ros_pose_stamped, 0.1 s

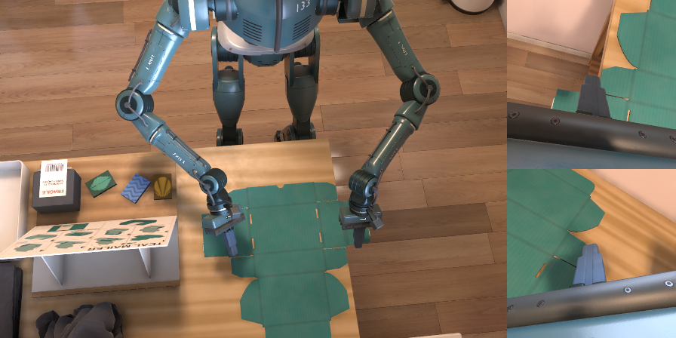R 642 -156 848, 80 19 -57, 49 -74 45, 0. L 643 205 829, 59 1 -81, 3 -100 1, 0. Base. Camera 965 -155 2323, -36 5 -93, 8 100 2
right_pose: {position: {x: 0.6416, y: -0.1561, z: 0.8479}, orientation: {x: 0.814, y: 0.348, z: 0.458, w: 0.080}}
right_gripper: {position: 0.0000}
left_pose: {position: {x: 0.6433, y: 0.2046, z: 0.8287}, orientation: {x: -0.951, y: -0.016, z: -0.309, w: 0.001}}
left_gripper: {position: 0.0000}
base: {forward: 0.0000, left: 0.0000, turn_left: 0.000}

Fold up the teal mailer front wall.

right_pose: {position: {x: 0.6476, y: -0.1652, z: 0.8353}, orientation: {x: 0.894, y: 0.201, z: 0.400, w: 0.033}}
left_pose: {position: {x: 0.6433, y: 0.2047, z: 0.8288}, orientation: {x: -0.951, y: -0.016, z: -0.309, w: 0.001}}
left_gripper: {position: 0.0001}
base: {forward: -0.0001, left: -0.0001, turn_left: 0.000}
